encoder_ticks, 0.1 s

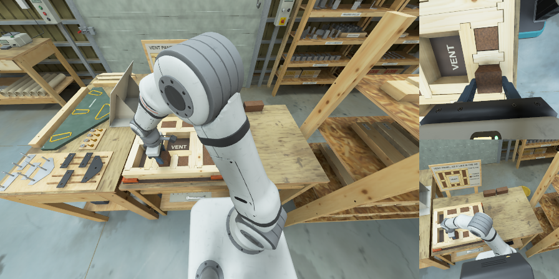R joints -52 24 115 -3 40 144, 360 364 137, 4 -1 -100, -100 -1 -4, 56. Torso joints 543. Base. Head -2 52. Camera -1 147 718, 62 -2 -79, -4 -100 0
1461,2320,3357,2009,2508,3685,56,543,0,0,2048,2024,2640

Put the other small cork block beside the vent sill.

1462,2323,3358,2009,2502,3684,45,543,0,0,2048,2024,2638
